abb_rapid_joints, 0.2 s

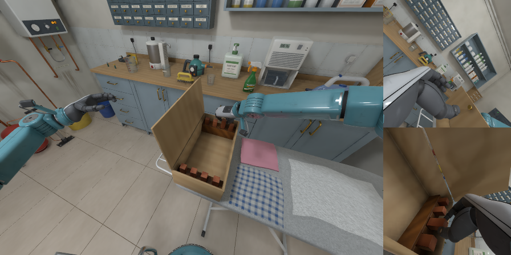R joints 107 26 -123 84 63 -23 11, 641 -103 989, 47 -19 -86, 44 90 4, 9, tips 15 30 124, 15 63 125, 6 45 63. L joints 24 58 -6 78 150 -60 9, 509 356 1147, -3 -99 13, -100 3 0, 47, tips 15 -16 124, 21 -78 126, 4 -78 125. Torso joints 336. Base. Head 6 43. Camera 141 8 1397, 73 7 -68, 10 -99 0
T_ROB_R: MoveAbsJ [107.3,25.5,-122.6,83.8,62.8,-23.3,10.9], vmax, fine, tool0;
T_ROB_R: g_MoveTo 8.9;
T_ROB_R: Set_thumb [15.5,30.0,123.6];
T_ROB_R: Set_index [15.2,62.9,125.1];
T_ROB_R: Set_middle [6.4,44.9,62.7];
T_ROB_L: MoveAbsJ [24.5,57.8,-6.3,78.4,150.0,-60.4,9.0], vmax, fine, tool0;
T_ROB_L: g_MoveTo 46.7;
T_ROB_L: Set_thumb [15.5,-16.0,124.1];
T_ROB_L: Set_index [21.0,-77.8,125.5];
T_ROB_L: Set_middle [4.2,-77.5,125.4];
Set_torso [335.7];
Set_base [0.0,0.0,0.0];
Set_head [5.8,43.1];

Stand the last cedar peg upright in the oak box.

T_ROB_R: MoveAbsJ [106.6,25.4,-122.5,83.4,62.1,-23.1,11.2], vmax, fine, tool0;
T_ROB_R: g_MoveTo 0.0;
T_ROB_R: Set_thumb [15.9,38.3,121.3];
T_ROB_R: Set_index [16.8,54.4,122.5];
T_ROB_R: Set_middle [6.3,44.9,62.7];
T_ROB_L: g_MoveTo 46.5;
T_ROB_L: Set_thumb [15.5,-15.6,124.1];
T_ROB_L: Set_index [20.9,-78.4,125.1];
T_ROB_L: Set_middle [4.2,-77.4,125.4];
Set_base [-0.1,-0.2,0.0];
